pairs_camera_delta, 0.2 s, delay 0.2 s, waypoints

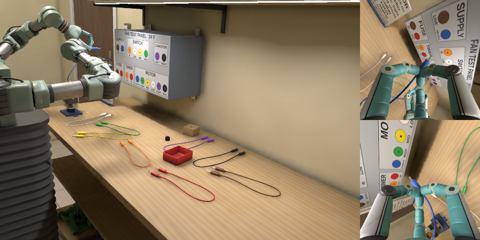R -343 -196 1487, 49 44 75, -64 77 -3, 1, tips 0 -6 130, 9 4 133, -9 4 133. L -457 -369 1589, 65 51 56, 44 -86 26, 1, tips 0 6 129, 9 -4 133, -9 -4 132. Base. Camera 533, 5 -95 -31

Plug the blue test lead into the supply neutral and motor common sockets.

R: position x=-2 y=-1 z=+2 rotation rx=-0.3 ry=+0.2 rz=-0.1 grip=-1 thumb thumb_x=+0 thumb_y=+5 thumb_z=-3 index index_x=-10 index_y=-4 index_z=-8 middle middle_x=+11 middle_y=-5 middle_z=-9 | L: position x=-2 y=-1 z=+2 rotation rx=-0.1 ry=+0.4 rz=+0.3 grip=-1 thumb thumb_x=+0 thumb_y=-5 thumb_z=-3 index index_x=-14 index_y=+7 index_z=-11 middle middle_x=+13 middle_y=+6 middle_z=-10 | base forward=+0 left=+0 turn_left=+0.0
